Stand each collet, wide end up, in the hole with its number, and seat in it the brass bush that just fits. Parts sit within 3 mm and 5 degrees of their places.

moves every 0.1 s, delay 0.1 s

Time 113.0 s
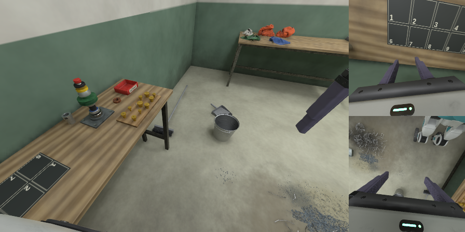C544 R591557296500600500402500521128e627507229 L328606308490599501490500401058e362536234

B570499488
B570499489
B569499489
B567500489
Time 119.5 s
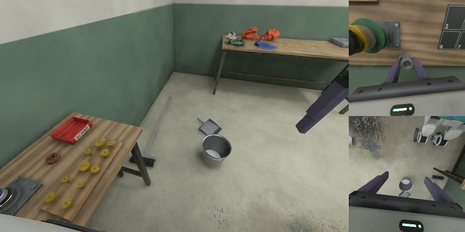C544 R591557296500600500402500521128e628507232 L327602260490599501490500401043e375534196

B498500503
B492500511
B484500523
L499499497 B476499535
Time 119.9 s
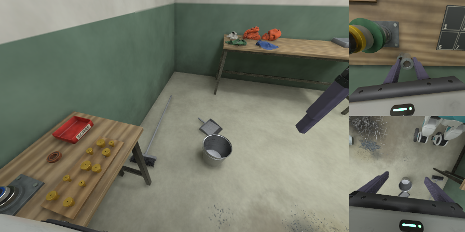C544 R591557296500600500402500521128e628507232 L327602260490599500489499401043e375534196

R499499499 B468499546
L500498498 B462498555
B457497563
R500500500 L500499498 B453497569
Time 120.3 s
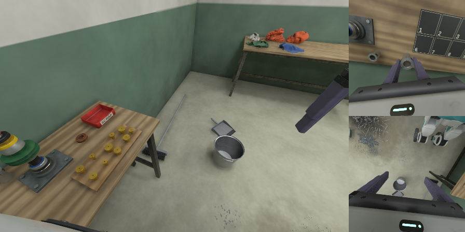C544 R591557296500600500402500521128e627507233 L327602259490599501490499401043e375534190

B450497573
B449497575
B450496574
B451496572
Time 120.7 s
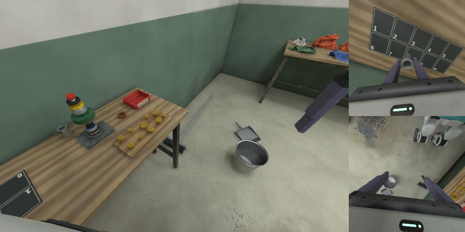C544 R591557296500600500402500521128e627507234 L327602259490600501490500401043e376534190

B454497568
B458498562
B463498554
L501498502 B470498545
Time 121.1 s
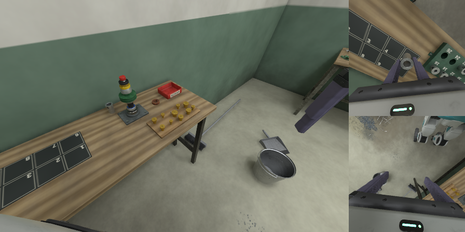C544 R591557296500600500402500521128e628507233 L327602259490600501490500401043e376535196

B477499535
R501501500 L501498502 B485500523
R501501500 B493500510
L501499502
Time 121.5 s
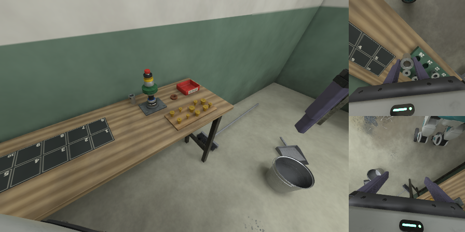C544 R591557296500600500402500521128e628507233 L327602259490600501490500401043e376535196

R502501501
hold
hold
hold
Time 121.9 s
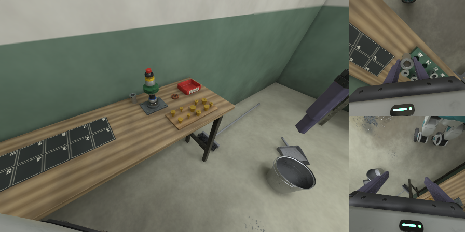C544 R591557296500600500402500521128e628507233 L327602260490599501489500401043e375534196

hold
L492499495
L481499490
L470499484500501500500
